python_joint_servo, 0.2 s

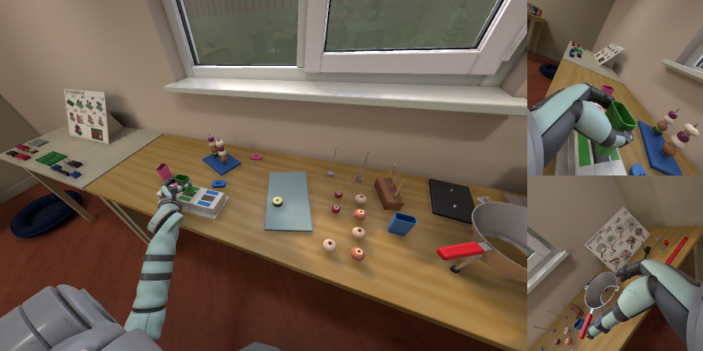R joints -9 48 69 140 -124 98 -111, 339 -406 343, 64 72 -29, 64 -70 -31, 81, tips 13 -10 103, 18 89 104, 3 90 105. L joints 0 12 35 116 -2 -45 122, 432 571 117, 96 14 -22, 14 -99 0, 47, tips 13 -14 104, 18 -75 107, 4 -72 105. Torso joints 204. Base. Head 29 33. Camera 160 43 562, 62 41 -67, 48 -87 -9
right.servo_j([-0.153, 0.846, 1.208, 2.449, -2.161, 1.714, -1.933])
right.gripper.move(0.081)
right.move_thumb(0.013, -0.010, 0.103)
right.move_index(0.018, 0.089, 0.104)
right.move_middle(0.003, 0.090, 0.105)
left.servo_j([-0.004, 0.210, 0.614, 2.030, -0.036, -0.785, 2.134])
left.gripper.move(0.047)
left.move_thumb(0.013, -0.014, 0.104)
left.move_index(0.018, -0.075, 0.107)
left.move_middle(0.004, -0.072, 0.105)
torso.move(0.204)
base.move(0.000, 0.000, 0.000)
head.move(0.511, 0.583)

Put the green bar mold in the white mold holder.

right.servo_j([-0.154, 0.845, 1.206, 2.449, -2.162, 1.713, -1.933])
left.servo_j([-0.028, 0.220, 0.586, 1.994, -0.099, -0.727, 2.189])
left.gripper.move(0.033)
left.move_thumb(0.013, -0.024, 0.102)
left.move_middle(0.004, -0.061, 0.103)
